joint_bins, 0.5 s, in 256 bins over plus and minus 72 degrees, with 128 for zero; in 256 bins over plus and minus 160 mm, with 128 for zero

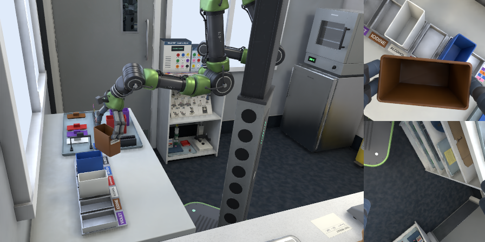R joints -12 -40 135 0 -112 -9, 224 -175 215, 35 18 -92, 87 31 39, 126, tips 0 -75 146, 12 74 147, -12 74 147. L joints 46 -19 121 28 -70 107, 340 458 223, 8 33 -94, 95 -30 -3, 94, tips 0 56 145, 12 -55 147, -12 -55 147. Torso joints 844. Base. Camera -283 1261 746, 34 -84 -43, -91 -40 7

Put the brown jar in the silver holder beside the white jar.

128 128 128 128 128 128 255 128 128 128 128 128 128 128 128 128 140 148 110 84 137 195 160 128 128 128 128 128 128 128 128 128 128 128 128 128
